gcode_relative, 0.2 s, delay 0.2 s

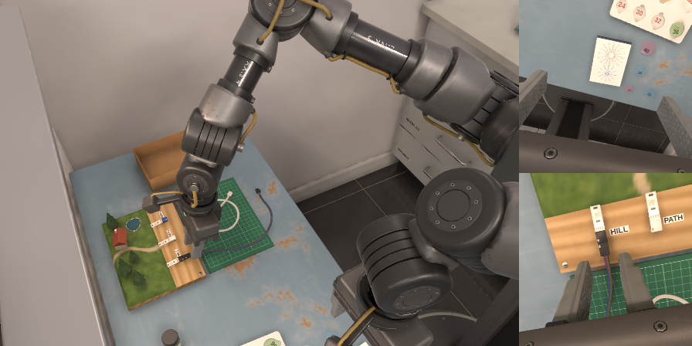R 558 -445 45, 21 -1 -98, -5 -100 0, 27. L 452 -71 222, 0 0 -100, 0 -100 0, 110. Camera 677 57 807, -32 -59 -74, -87 50 -1

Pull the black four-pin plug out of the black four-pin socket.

T1 G91 G1 X3.0 Y-0.8 Z-7.2 A0.0 B0.0 C-0.5 S27.4
